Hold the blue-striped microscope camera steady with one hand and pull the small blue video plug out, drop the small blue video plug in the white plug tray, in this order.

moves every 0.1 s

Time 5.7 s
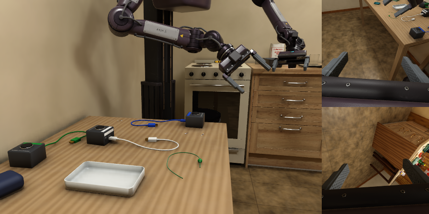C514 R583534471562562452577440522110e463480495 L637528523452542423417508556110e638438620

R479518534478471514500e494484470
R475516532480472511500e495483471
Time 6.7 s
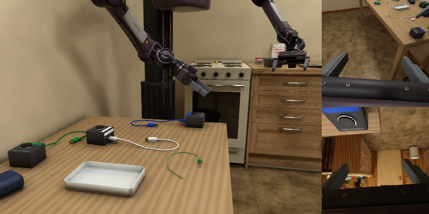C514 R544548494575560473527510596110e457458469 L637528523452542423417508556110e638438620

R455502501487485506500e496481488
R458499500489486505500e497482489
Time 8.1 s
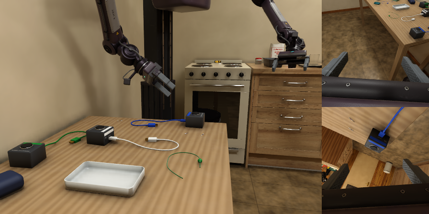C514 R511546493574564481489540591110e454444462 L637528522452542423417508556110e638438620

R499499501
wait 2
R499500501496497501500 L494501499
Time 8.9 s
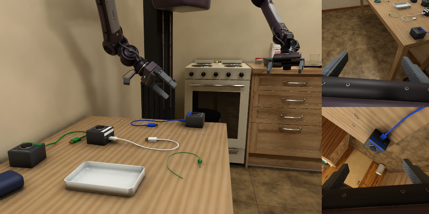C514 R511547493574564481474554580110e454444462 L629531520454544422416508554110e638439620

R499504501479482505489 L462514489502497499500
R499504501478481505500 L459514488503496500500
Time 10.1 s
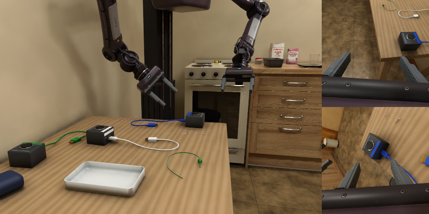C514 R510553493574565481434564460061e457450463 L575549505470554422408504538100e629461605

R499506501477480506492 L457509492504496499497e483521482
R500507501477481506500 L457509492503496499500
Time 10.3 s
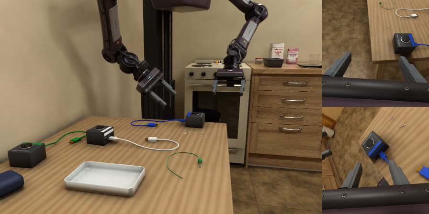C514 R510554493574565481439552440053e458451463 L565551503472557423407503536097e625465601

R501507501477481505497e500505504 L458509492503495500500
R500507501478480506500e499504504 L458508493504495500500
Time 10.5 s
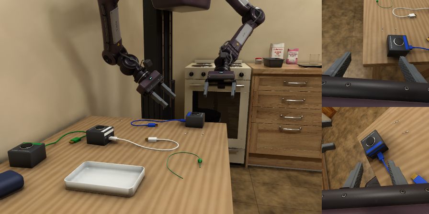C514 R510556493574564481447538424050e458453464 L556553501475559423405502532097e620470598

R500508502478481506500 L459507493504496500500
R500508501480483505500 L463506494503496500500
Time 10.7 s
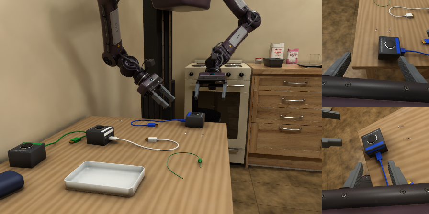C514 R510558493574565481458522412050e459454464 L547555499478561424404501529097e614475594

R500507501483485504500 L470505496503497500500
R501505501487489503500 L478503498502498500500
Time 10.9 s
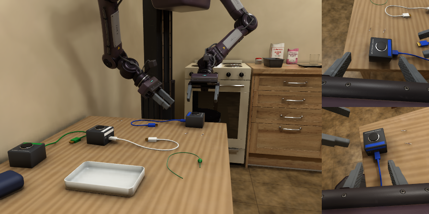C514 R510560493574564481468508405050e459455465 L540556498480563425404501527097e609478591

R500503502491493502500e496501503 L485501498501498500500
R500501502495496501500 L492501500
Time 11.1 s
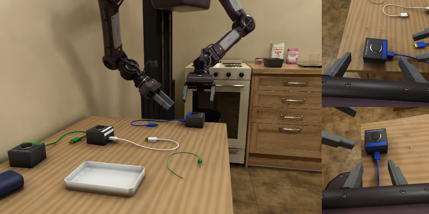C514 R510561493574564481474501403050e459456466 L536557497481564426403500525097e606480590

hold
hold
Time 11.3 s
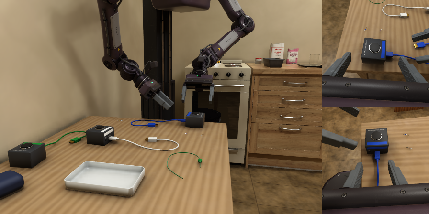C514 R510561493574564481475499403050e458456466 L536557497481564426403500525097e606480590

hold
hold
hold
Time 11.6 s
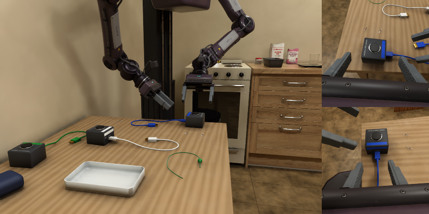C514 R510561493574564481475499403050e458456466 L536557497481564426403500525097e606480590

L500499502
hold
L500499502
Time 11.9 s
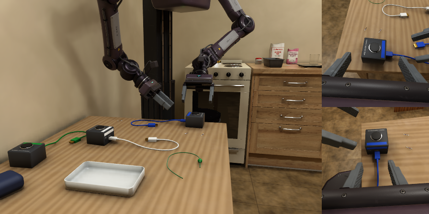C514 R510561493574564481475499403050e458456466 L536557497481564426403500525097e606480590

hold
hold
L499504496500500500497
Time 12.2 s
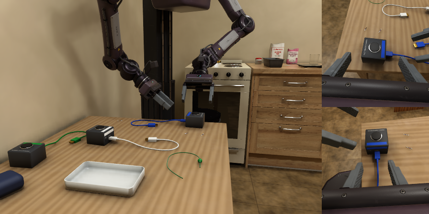C514 R510561493574564481475499403050e458456466 L536557497481564426403500525097e606480590

L498509491500501500493
L497515485501502501500
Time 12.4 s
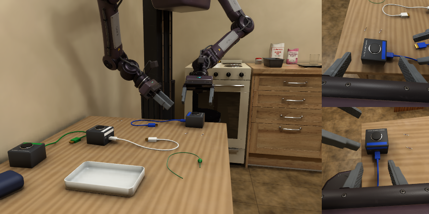C514 R510561493574564481475499403050e458456466 L535559495480564426403500526097e604480588

L496519481501502501489
L496518482500502500500
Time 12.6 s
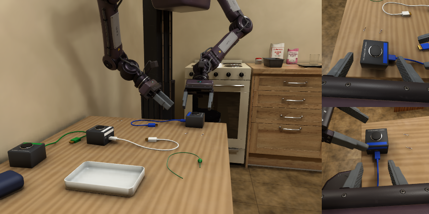C514 R510561493574564481475499403050e458456466 L535563490479565427404499527086e601481585

L496514485500501500497
L497510489
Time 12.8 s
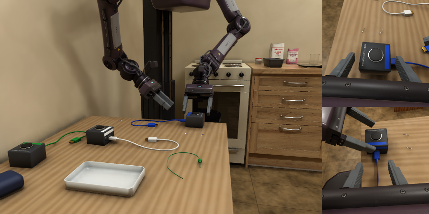C514 R510561493574564481475499403050e458456466 L534567486478564427404499528083e597482582

L497508493
L499504497
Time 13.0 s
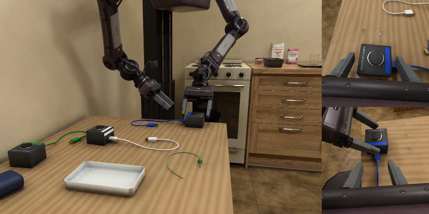C514 R510561493574564481475499403050e458456466 L533569485478565427404499528083e595482580

hold
L500499501
L500499501500500500460
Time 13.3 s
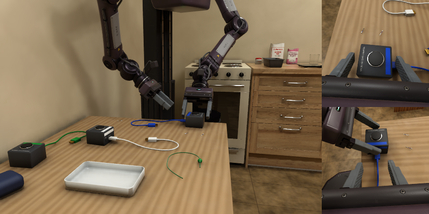C514 R510561493574564481475499403050e458456466 L533569484478565427404499528083e594483580

L500499501500500500460
L500499501499500500460
hold
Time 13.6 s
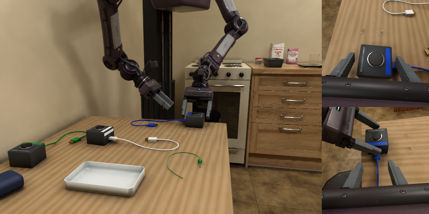C514 R510561493574564481475499403050e458456466 L533569484478564427404499528082e594483580

L500500502500500500460
L500500502500500500460
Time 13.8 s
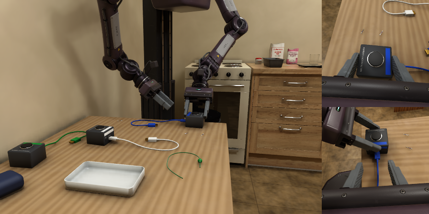C514 R510561493574564481475499403050e458456466 L533569484478564427404499528065e594483580

L500500502500500499490
L500500502500500499490
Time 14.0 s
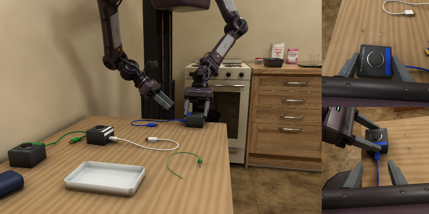C514 R510561493574564481475499403050e458456466 L533569484478564426404500528065e594483580

L500500501500500500490
hold
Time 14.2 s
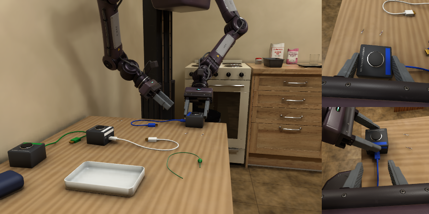C514 R510561493574564481475499403050e458456466 L533569484478564426404499528065e594483580

hold
hold
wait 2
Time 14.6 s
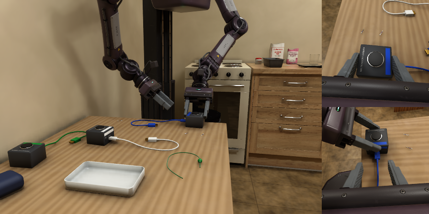C514 R510561493574564481475499403050e458456466 L533569484478564426404499528065e594483580

R504505499500500501495
R510511497500501501490
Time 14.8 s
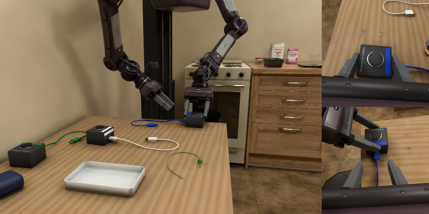C514 R511562493574565480475499403049e459456466 L533569484478564426404499528065e594483580

R516518495500502500500
R518523494500502500493
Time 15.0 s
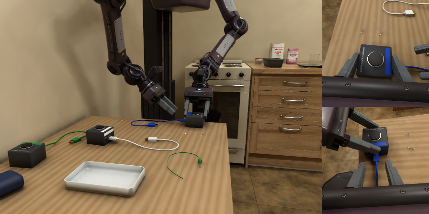C514 R515567491574564479473499404036e461459467 L533569484478564426404499528065e594483580

R519522494500502500500
R517517496
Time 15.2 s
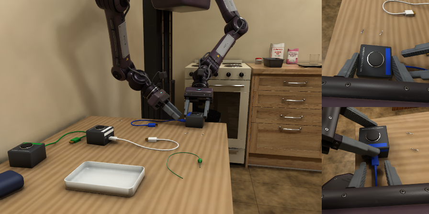C514 R520572490573564478472500404036e463463468 L533569484478564427404499528065e594483580

R514512497
R510508498
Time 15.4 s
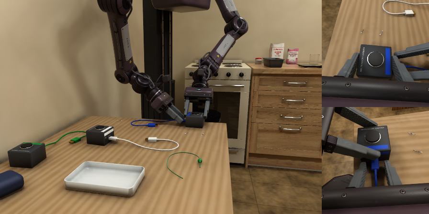C514 R522574489573564478472500404036e465465469 L533569484478564427404499528065e594483580

R506504500
R502501501
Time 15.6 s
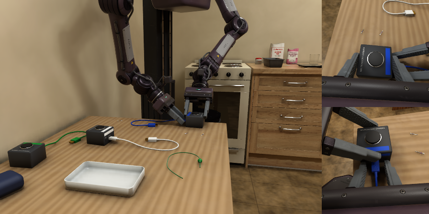C514 R523575489573565478472500404036e465465469 L533569484478564427404499528065e594483580

hold
R499499501500500500464
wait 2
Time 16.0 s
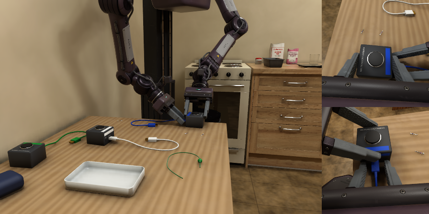C514 R523575489573565479472500404036e465465469 L533569484478564427404499528065e594483580

hold
hold
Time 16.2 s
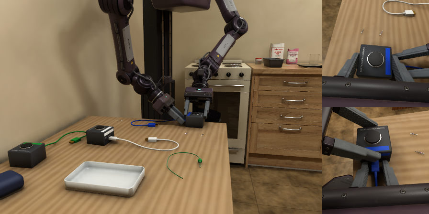C514 R523575489573565479472500404021e465465469 L533569484478564427404499528065e594483580

hold
hold
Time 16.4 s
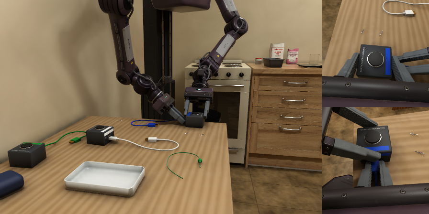C514 R523575489573565479472500404015e465465469 L533569484478564426404499528065e594483580

hold
R499500501
R496500502
